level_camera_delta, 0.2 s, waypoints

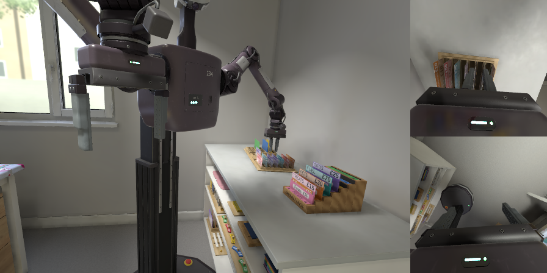R -117 64 307, 0 100 0, -64 0 -77, 110. L 414 281 1143, 0 100 -3, -100 0 0, 20. Base. Camera 1198, 1 19 98, 100 -4 0

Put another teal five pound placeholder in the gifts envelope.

R500500499500500500500 L486512549501500500500 B500500501
